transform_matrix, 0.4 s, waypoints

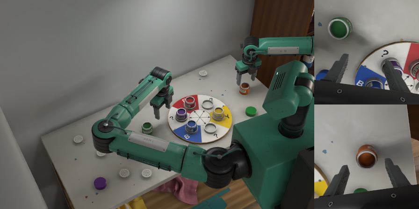R 603 -199 79, 1 0 -100, 0 -100 0, 68. L 563 250 102, 0 -1 -100, 51 -86 0, 68. Base. Camera -598 686 1465, 65 -23 -73, -38 -92 -4
right matrix: 1.000 0.000 0.007 0.603 0.000 -1.000 0.003 -0.199 0.007 -0.003 -1.000 0.079; gripper: 0.068
left matrix: 0.859 0.512 -0.004 0.563 0.512 -0.859 -0.007 0.250 -0.007 0.004 -1.000 0.102; gripper: 0.068
base: 0.000 0.000 0.000

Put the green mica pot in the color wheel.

right matrix: 1.000 0.000 0.006 0.603 0.000 -1.000 0.002 -0.198 0.006 -0.002 -1.000 0.079
left matrix: 0.859 0.512 0.003 0.562 0.512 -0.859 -0.005 0.331 0.000 0.006 -1.000 0.080
